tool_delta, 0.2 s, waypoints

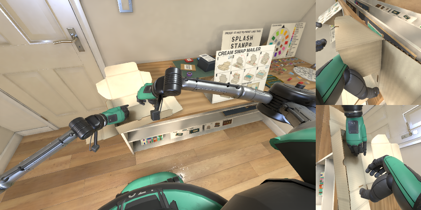R -30 381 315, 13 95 27, -93 2 36, 44, tips 15 17 124, 21 76 126, 4 76 125, -12 77 122, -28 79 109. L -204 489 332, -24 62 75, -97 -10 -23, 57, tips 16 -7 124, 15 -97 126, 4 -62 117, -12 -63 115, -28 -99 105. Base. Head -14 45. Camera 1308, 2 78 63, 100 -3 0

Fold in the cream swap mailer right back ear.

R516504497515514523501t500500500i500499500m500500500r500500500l500500500 L508499505499499501539t497522497i510484495m500477508r499478505l500497498 B500500500 E500500
